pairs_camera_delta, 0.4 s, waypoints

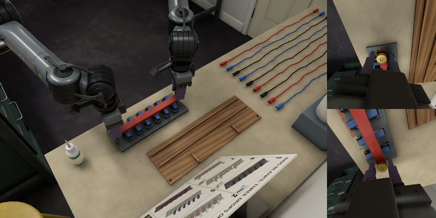R -154 63 757, 0 61 79, 43 71 -55, 34. L 52 -59 849, 0 60 80, 28 77 -58, 34. Base. Camera 710, 0 -60 -80

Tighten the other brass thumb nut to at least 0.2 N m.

R: position x=+1 y=+0 z=+0 rotation rx=+0.0 ry=-30.6 rz=-40.2 | L: position x=+1 y=+1 z=-1 rotation rx=+0.1 ry=-28.8 rz=-38.7 | base forward=+0 left=+0 turn_left=+0.0
